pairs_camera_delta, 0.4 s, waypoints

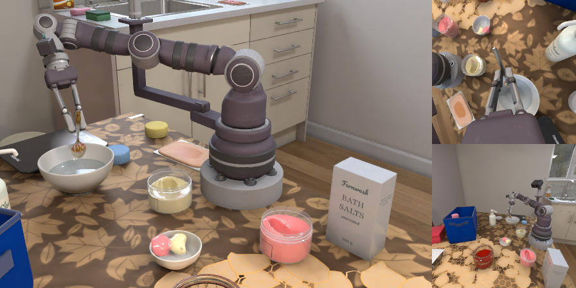R -255 -39 861, 33 94 -12, -87 26 -42, 6. Camera 492, 1 -91 -41

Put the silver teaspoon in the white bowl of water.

position x=-2 y=+14 z=+8 rotation rx=+6.9 ry=-1.3 rz=+2.9 grip=-6
